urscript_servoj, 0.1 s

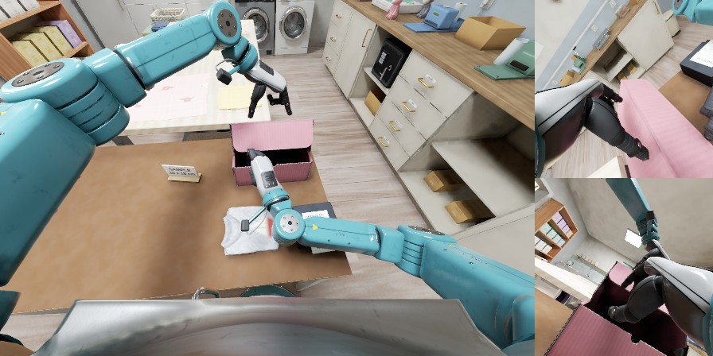R joints 40 21 -81 111 -56 -64 96, 478 48 965, 77 37 -53, 54 7 84, 28, tips 15 17 124, 15 76 125, 6 44 75. L joints 97 10 -82 55 108 -66 -43, 589 -12 1056, 5 0 -100, -12 99 0, 70, tips 15 12 123, 15 -102 125, 6 -44 74. Torso joints 319. Base. Head 0 54. Camera 137 0 1365, 58 0 -81, 0 -100 0
servoj([0.7067, 0.3592, -1.4184, 1.9305, -0.9856, -1.1102, 1.6671]) # right
rq_move(181) # right
set_thumb([0.015, 0.017, 0.124]) # right
set_index([0.015, 0.076, 0.125]) # right
set_middle([0.006, 0.044, 0.075]) # right
servoj([1.6855, 0.1782, -1.4289, 0.9546, 1.8789, -1.1568, -0.7566]) # left
rq_move(69) # left
set_thumb([0.015, 0.012, 0.123]) # left
set_index([0.015, -0.102, 0.125]) # left
set_middle([0.006, -0.044, 0.074]) # left
set_torso([0.319])
set_base([0.000, 0.000, 0.0000])
set_head([-0.0015, 0.9495])

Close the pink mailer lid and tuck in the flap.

servoj([0.7203, 0.3657, -1.4245, 1.9789, -0.9600, -1.1573, 1.6301]) # right
set_index([0.015, 0.075, 0.125]) # right
servoj([1.6708, 0.1599, -1.4201, 0.8962, 1.8781, -1.1475, -0.8113]) # left
set_thumb([0.015, 0.011, 0.123]) # left
set_index([0.015, -0.105, 0.123]) # left
